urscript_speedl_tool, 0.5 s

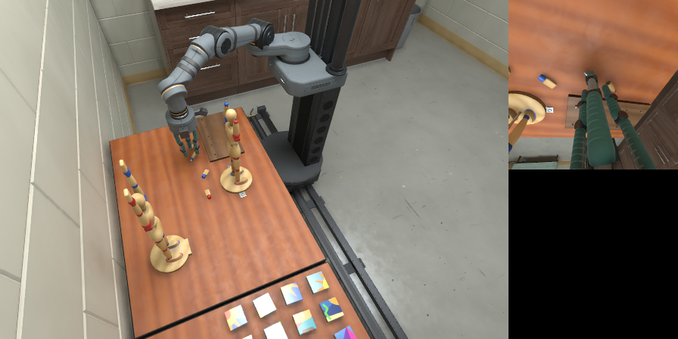R -253 872 767, 2 100 3, -97 1 24, 38. Base. Camera 920, 0 79 61, 100 0 0

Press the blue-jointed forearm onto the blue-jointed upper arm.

speedl(in_tool([-0.001, -0.001, 0.037, -0.02, -0.07, 0.05]), a=5)
rq_move(188)
set_base([0.000, 0.000, 0.000])
